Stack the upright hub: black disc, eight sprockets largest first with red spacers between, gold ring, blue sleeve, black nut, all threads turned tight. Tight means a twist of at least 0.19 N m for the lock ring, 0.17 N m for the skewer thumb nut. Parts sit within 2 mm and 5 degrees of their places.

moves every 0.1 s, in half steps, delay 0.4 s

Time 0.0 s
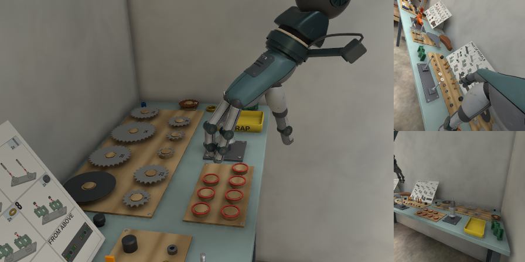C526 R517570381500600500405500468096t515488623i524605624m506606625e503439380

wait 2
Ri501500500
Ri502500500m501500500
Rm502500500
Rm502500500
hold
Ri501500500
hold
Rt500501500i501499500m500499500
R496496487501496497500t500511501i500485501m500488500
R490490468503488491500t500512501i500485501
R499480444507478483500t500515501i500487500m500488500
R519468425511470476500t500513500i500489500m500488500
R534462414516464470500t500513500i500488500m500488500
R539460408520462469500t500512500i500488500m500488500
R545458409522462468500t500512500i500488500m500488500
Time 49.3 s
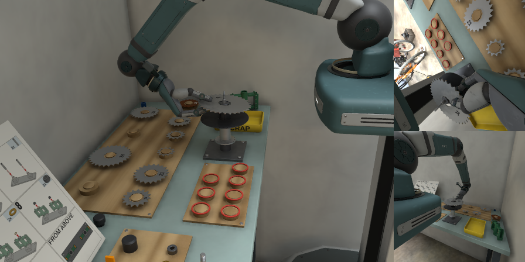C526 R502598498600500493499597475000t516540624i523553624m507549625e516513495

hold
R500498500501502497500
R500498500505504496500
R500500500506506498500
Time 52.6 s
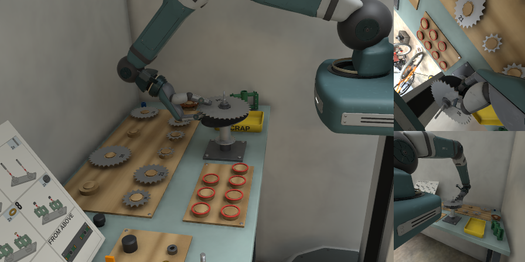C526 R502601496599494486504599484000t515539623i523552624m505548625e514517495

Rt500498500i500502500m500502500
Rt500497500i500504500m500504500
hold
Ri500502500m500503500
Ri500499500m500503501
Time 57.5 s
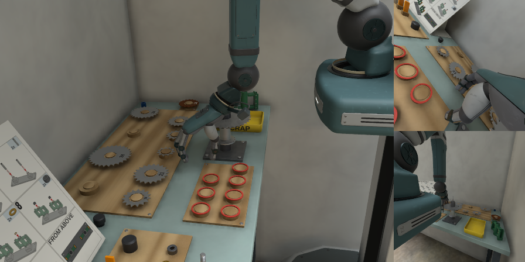C526 R494624470498600500400498498054t515512625i524581625m506581626e534485475

B452500500
B451500500
B458500500
B473500500
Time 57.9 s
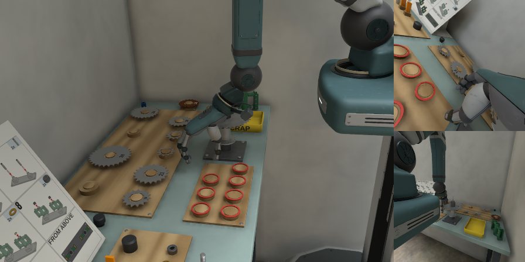C526 R498625469499600500400499498054t515512625i524581625m506581626e538485474

B489500500
hold
hold
hold
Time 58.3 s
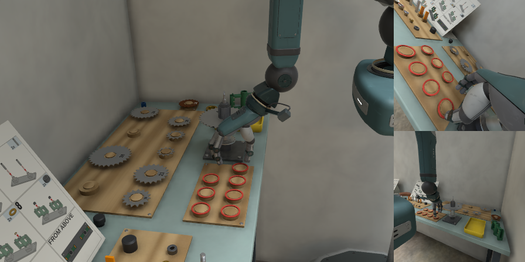C526 R520624465498600500400498498054t515512625i524581625m506581626e560485469

hold
hold
R498512501
R499522498
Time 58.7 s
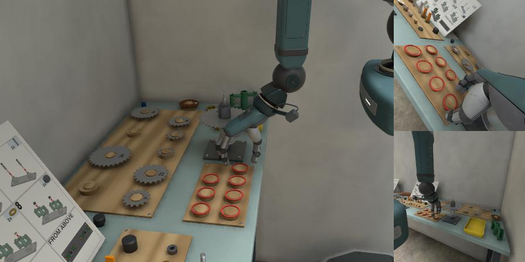C526 R520625464498600500400498498054t515512625i524581625m506581626e560485469

R499524498
R500520500
R500512500
hold
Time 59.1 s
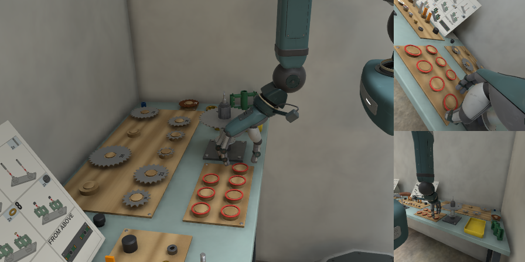C526 R520625464498600500400498498054t515512625i524581625m506581626e559486469

hold
hold
Rt500507500i500495500m500495500
hold
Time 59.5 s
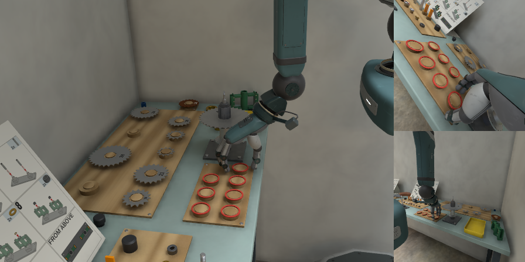C526 R520630464498600500400498498054t515512625i524581625m506581626e556489468

Ri500495500m500494500
Rt500505500i500495500m500494500
Rt500502499i500498499m500498499
Rt500507499i500496500m500497499
Rt500509498i500496499m500496498
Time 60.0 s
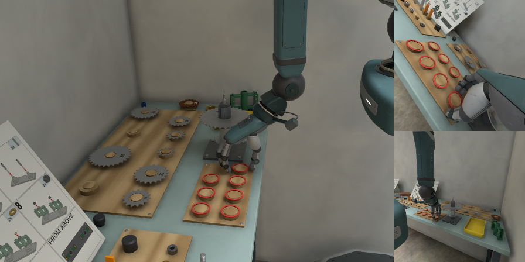C526 R520630464498600500400498498044t515517625i524577626m506577626e556489468

Rt500507499i500497500m500496499
R500498500
R500494500t500506499i499496499m500495499
R500478500t500507499
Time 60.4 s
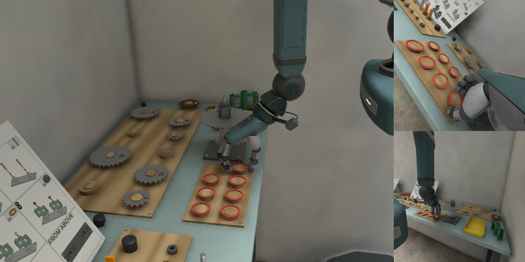C526 R520630464498600500400498498038t515521624i524573625m506574625e556489468

R500456500
R499430503500502500500t501508499
R499408509
R496396520500506500500t501509499
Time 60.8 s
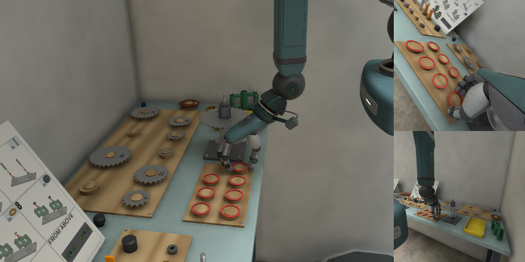C526 R520629464498600500400498498036t515521624i524573625m506573625e556489469

R491392532500510500500
R488394541500512500500
R487394546502512499500
R487402554501514497500
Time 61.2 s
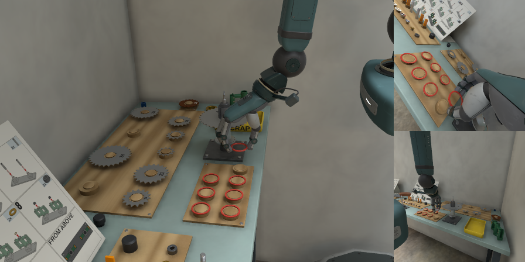C526 R520612465498600500400498499036t515521624i523572625m506572625e570477469

R483416568501518497500t500507499i500497500m500497500
R477454582502520499500t500506499
R476504591502522499500
R482548577502518499500t500505499
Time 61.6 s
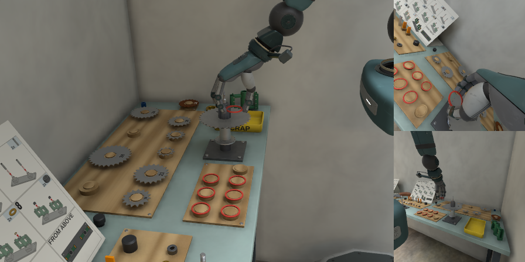C526 R517587475499600500400499509036t516521625i523572625m506572625e599464472

R491568545t500504499i500498500m500498499
R499566517
R502552506t500503500
R501532502t500505499
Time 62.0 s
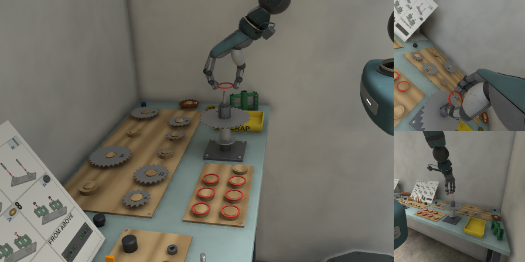C526 R513584490499600500403499522036t515521625i524573625m506573626e600464474

R501514502t501506499i499497499m500497499
Rm500497500
hold
Rt500507499i500496500m500496500
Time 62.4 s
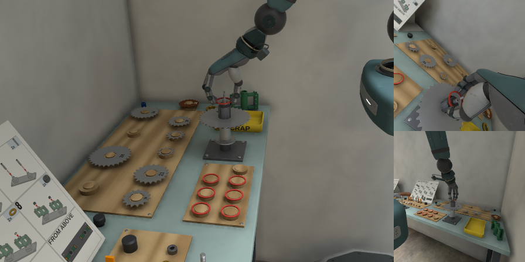C526 R513596494499600501403499524037t515521624i524573625m506573625e587468478

R500502500498502501500t500508499m500495499
R502504499496506501500
R504506501496508501500t500507499m500497499
R503506503497506503500t500505499i499497499
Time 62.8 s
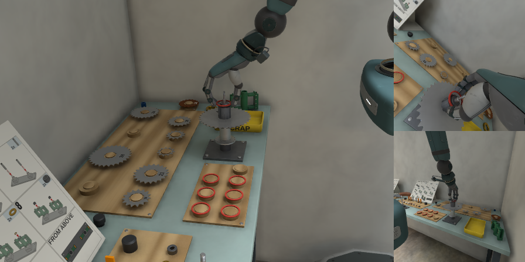C526 R513597494499600501403499524037t516521624i524573625m506573626e586469478

R503506501497506503500t500504499i499498499m500498499
Rt500503500i499499500m500499500
R500504500i500499500
Rt501506499i500497499m500497499
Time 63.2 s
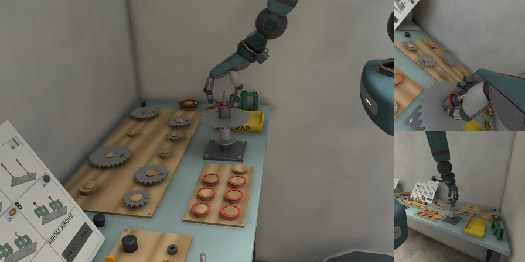C526 R513598494498600499404498528036t515521624i524572626m506572626e585469479

R500502500i500497499
Rt500505499m500498499
R501502502m500498499
R500502500t500507499i499497500m500496499
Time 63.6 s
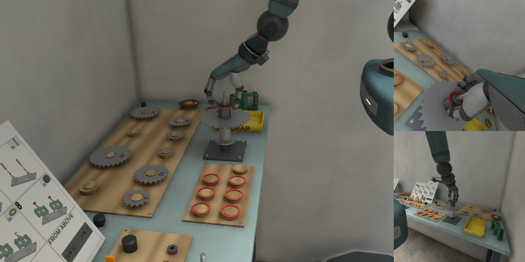C526 R513599494497600498405498530037t515521625i524573625m506573626e584470479

R500502500t501508499i499496500
hold
hold
Rt500507499
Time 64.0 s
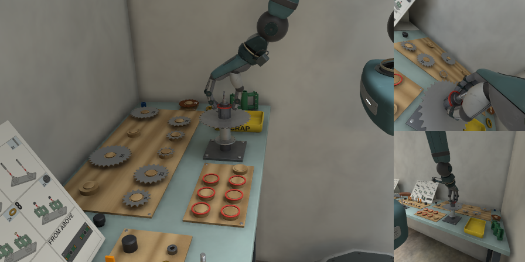C526 R513599494497600498405498530037t516521624i524572625m506573625e584470479

Rt500506499i500497499m500497499
R500506500t500504499m500498500
R500516500
R500524500502498499500i500498500
R500526500t500506499i499497499m500497499
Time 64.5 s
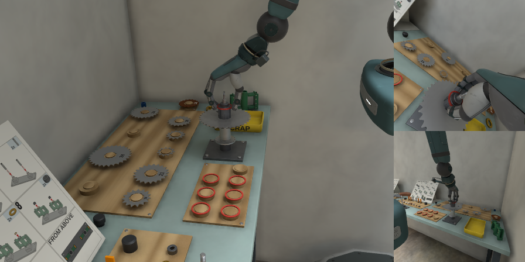C526 R513599494497600498405498530036t516521624i523572626m506572625e584470479

R502520499t500508499i499496499m500496499
hold
Rt500508499
Rt500508499m500496499
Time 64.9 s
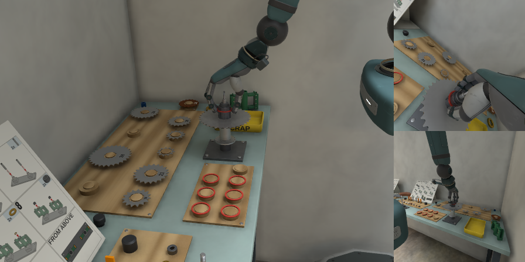C526 R513602494497600498404498529037t516521624i524572625m506573626e581471480

hold
Rt500504500i500498500m500498500
Rt500499500i500499500m500499500
Rt500498500i500502500m500502500
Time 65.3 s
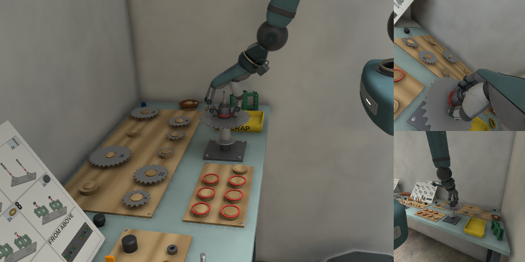C526 R513605494497600499404498529036t516521624i524573625m506573626e579473480

Rt500496500i500504500m500504500
Rt500494500i500507500m500507500
Rt500493500
Rt499493500i500502500m500503499
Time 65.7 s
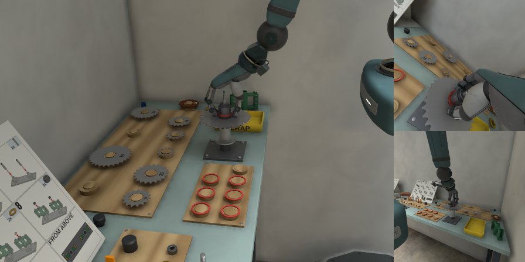C526 R513605494497600499404498529038t516521624i524573625m506573626e579473480

hold
R500492500
R500478500
R500474500t500501500
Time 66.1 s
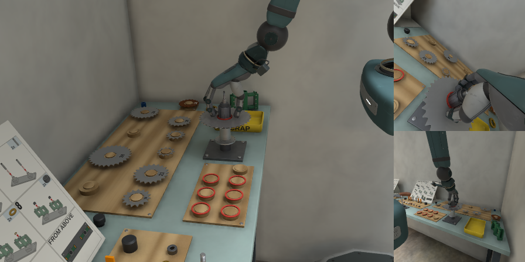C526 R513605494497600499404498529049t516515624i524580625m506580626e579473480

Rt500502500
R498496501
hold
Rt500501500
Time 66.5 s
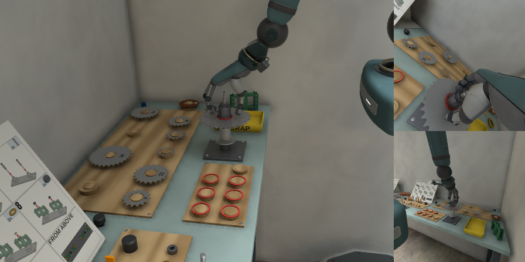C526 R513602494497600499404498529053t515512624i524579625m506580625e581472480

R497498497503494497500t500512500i500488500m500489500
R489494491508484493500
R480488483513474488500t500512500i500488500m500488500
R475482479516464483500t500506500i500495500m500495500
